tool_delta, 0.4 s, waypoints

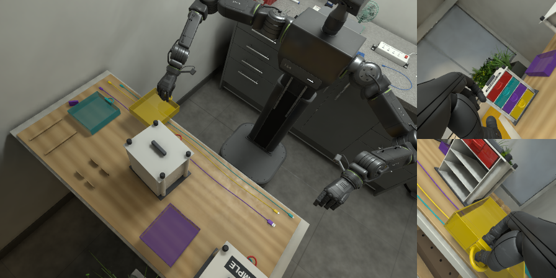R -64 909 739, -7 99 -14, -45 -15 -88, 4, tips 14 30 104, 18 47 107, 3 45 105, -11 41 102, -23 41 91. L 458 753 231, -34 86 -38, 75 49 44, 15, tips 14 -20 90, 14 -59 91, 5 -37 62, -8 -34 55, -18 -33 50. Base. Camera 1010, 12 85 51, 99 -14 0

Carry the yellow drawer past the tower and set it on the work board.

R593489496501500500496t498536480i498475487m501493496r502492496l500501500 L499500501500500500501t501500501i500500500m500500499r500500500l500500500 B500500500
